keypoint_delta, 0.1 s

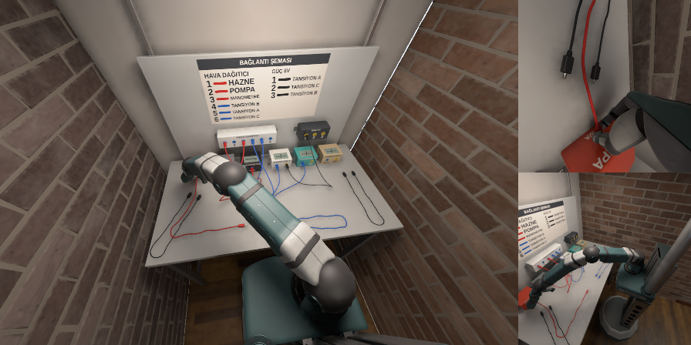R -357 764 614, 16 72 67, -88 41 -23, 0, tips 17 36 123, 16 57 127, 6 45 63. Base. Head -7 50. Camera 811, 0 77 64, 100 0 0

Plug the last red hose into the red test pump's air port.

R502500508495501499503497502t503535481i508458474m500500500 B500500500
